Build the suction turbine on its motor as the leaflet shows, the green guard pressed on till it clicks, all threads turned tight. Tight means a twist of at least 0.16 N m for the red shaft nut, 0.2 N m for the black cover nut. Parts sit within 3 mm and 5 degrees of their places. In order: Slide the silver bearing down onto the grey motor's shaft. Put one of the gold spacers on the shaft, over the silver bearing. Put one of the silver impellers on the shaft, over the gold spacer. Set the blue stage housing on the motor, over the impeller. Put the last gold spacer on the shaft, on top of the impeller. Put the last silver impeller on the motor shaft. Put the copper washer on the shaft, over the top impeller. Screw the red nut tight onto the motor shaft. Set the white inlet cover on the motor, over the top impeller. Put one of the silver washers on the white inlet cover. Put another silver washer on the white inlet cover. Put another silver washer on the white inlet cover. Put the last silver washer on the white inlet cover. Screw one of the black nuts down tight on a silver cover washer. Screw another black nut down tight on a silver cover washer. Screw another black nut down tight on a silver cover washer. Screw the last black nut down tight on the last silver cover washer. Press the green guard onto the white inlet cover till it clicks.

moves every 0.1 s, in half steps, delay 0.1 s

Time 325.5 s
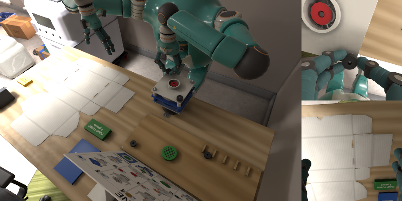C550 R438615421500600499583499444126t500425646i512574647m488574647e403591478 L513633394501600501407501536017t500517645i512483647m488482647e569591348

L500500498500412500500t500506500i500494500m500495500
L502500498500394500500e513474504
L502500498500390500500i500497500m500498500
L502500500500390500500
L502500500500392500500t500501500e511474507
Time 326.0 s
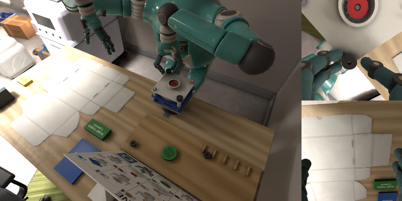C550 R438615421500600499583499444126t500425646i512574647m488574647e403591479 L513633394501600501408502461029t500523645i512478647m488477647e571587349

L502500498500392500500
L502500500500390500500
L502500500500390500500
L502500500500392500500e511476507
L502500502500392500500
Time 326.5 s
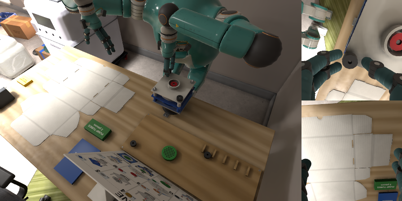C550 R438615421500600499583499444126t500425646i512574647m488574647e403591478 L514633394501600501487502401030t500524645i512477647m488477647e573581350

L502500502500390500500
L502500502500390500500
L500500502500390500500
L500500502500390500500
L500500502500390500500
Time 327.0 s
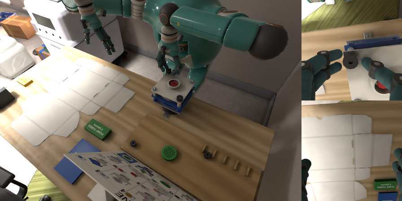C550 R438615421500600499583499444126t500425646i512574647m488574647e403591478 L514633394501600501579500438030t500524645i512477647m488477647e575576352

L500500502500392500500e505476509
L500500502500392500500
L500500502500390500500
L498500502500390500500e503478510
L498500500500392500500
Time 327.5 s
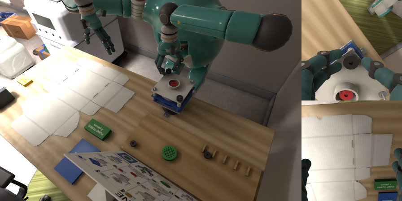C550 R438615421500600499583499444126t500425646i512574647m488574647e403591478 L514633395501600502593498537030t500524645i512477647m488477647e576571354

L498498500500392500500
L498500500500390500500e502478512
L498500500500390500500
L498500500500392500500
L498500500500392500500t500496500i500504500m500504500e502476514
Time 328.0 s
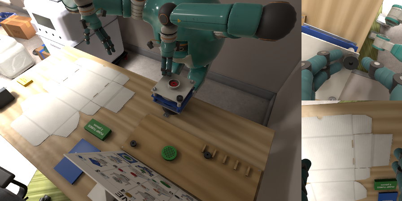C550 R438615421500600499583499444126t500425646i512574647m488574647e403591478 L513633395501600502515498599030t500524645i512477647m488477647e577565357

L498500498498390500500i500505500m500505500
L498500498498398500500t500496500i500505500m500505500
L500500500500438500500t500496500i500505500m500505500
L500500500500478500500t500496500i500505500m500505500
Lt500496500i500501500m500501500
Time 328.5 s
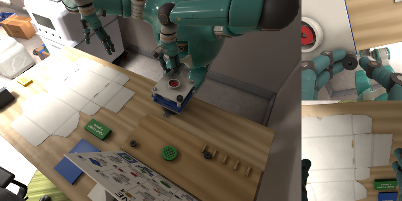C550 R438615421500600499583499444126t500425646i512574647m488574647e403591478 L513633395501600501433500574020t500519645i512483647m488481647e577560360

Lt500497499i500503499m500503499
L500500500500508500500t500490496i500509497m500510497
L500500500500548500500t500483492i500515494m500516494e499506496
L500500502500588500500t500481491i500517493m500518493
L502500502500606500500t500480491m500518493
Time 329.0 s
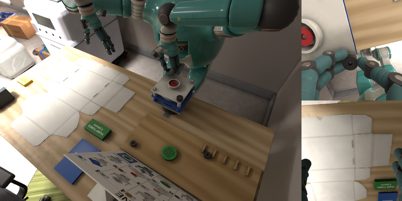C550 R438615421500600499583499444126t500425646i512574647m488574647e403591478 L513633394501600501443500582014t500516645i512486646m488483647e577561359

L504498501502608500500i500513495e501520490
L504498501500610500500t500483493i500510496m500516494
L504500501500610500500t500481491i500511495m500517493
L504500499500610500500t500480491i500512495m500518493e499520490
L504498497500610500500
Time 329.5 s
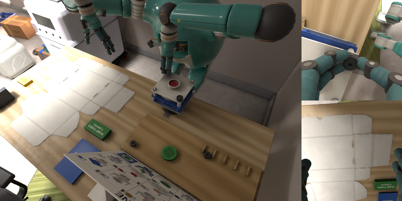C550 R438615421500600499583499444126t500425646i512574647m488574647e403591478 L513633395501600501541498591013t500516645i512488646m488484647e577567356

L504498497500608500500
L503500495500608500500e499520492
L501500496500610500500
L501498494500610500500
L499498494500610500500e497518492
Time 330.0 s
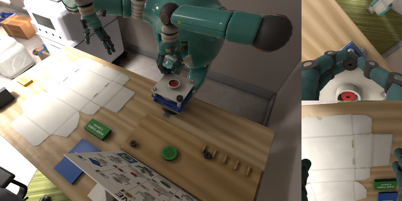C550 R438615421500600499583499444126t500425646i512574647m488574647e403591478 L514633395501600502599499510013t500516645i512488646m488484647e576572353

L499500494498608500500
L497500494498608500500
L497498494500610500500
L495498495500610500500e493518495
L493500495500610500500
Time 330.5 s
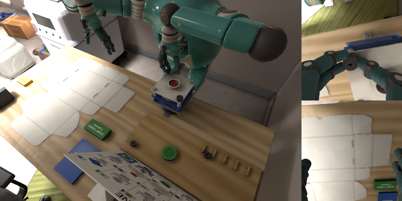C550 R438615421500600499583499444126t500425646i512574647m488574647e403591478 L515633394501600502559501419013t500516645i512488646m488484647e575579351

L494498497500608500500
L494498497498608502500e491518495
L494500499498610502500
L492500499500610500500
L492498501500610500500e487518496
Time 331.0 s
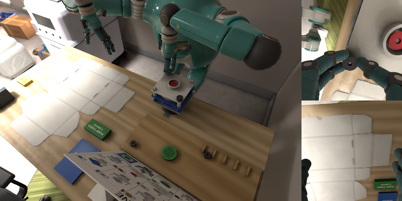C550 R438615421500600499583499444126t500425646i512574647m488574647e403591478 L514633393501600501460502408013t500516645i512488646m488483647e573584349

L494498503500610500500e488514498
L494500503500610500500m500519492
L495498505500610502500t500485494i500509497m500515495
L497498505500610502500t500495498i500503499m500505498
L497500505500600500500t500501500i500499500m500499500e486518498
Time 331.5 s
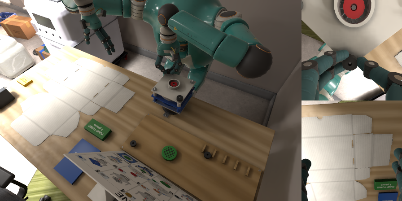C550 R438615421500600499583499444126t500425646i512574647m488574647e403591478 L513633394501600502401502489013t500516645i512487646m488483647e570591348

L497500505500560500500t500502500i500498500m500498500
L498500502500512500500t500503500i500498500m500497500
L500500500500456500500t500504500i500497500m500497500
L500500498500410500500t500505500i500493499m500495499
L502500500500392500500i500492499m500497499e514476502
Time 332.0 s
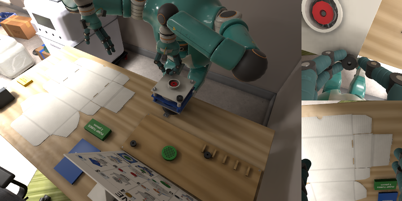C550 R438615421500600499583499444126t500425646i512574647m488574647e403591478 L513633394501600501402501521021t500520645i512483647m488479647e568593348

L502500498500390500500i500494500
L502500498500392500500t500501500i500498501e515474504
L502500498500392500500t500501500
L504498499500390500500m500501500
L504500499500390500500i500501500e513474506
